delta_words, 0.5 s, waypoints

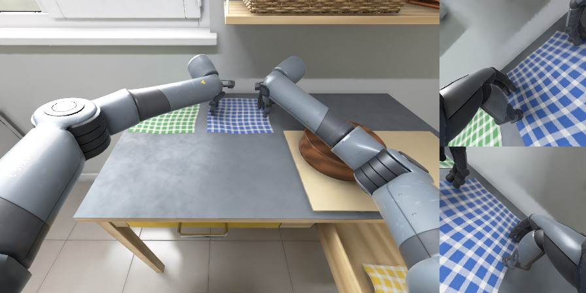R 181 413 626, 0 100 -1, -7 1 100, 44, tips 17 17 124, 26 77 125, 6 77 125, -13 40 67. L -26 410 636, 1 100 0, -7 0 -100, 44, tips 17 -16 123, 26 -77 125, 6 -77 125, -13 -40 66. Base. Head 0 45. Camera 1215, 0 71 71, 100 0 0

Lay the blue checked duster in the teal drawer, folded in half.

R down 5 tipaway 0 open 1t500500500i500500500m500500500r500500500 L down 5 tipaway 0 open 1t500500500i500500500m500500500r500500500 B500500500 E500500
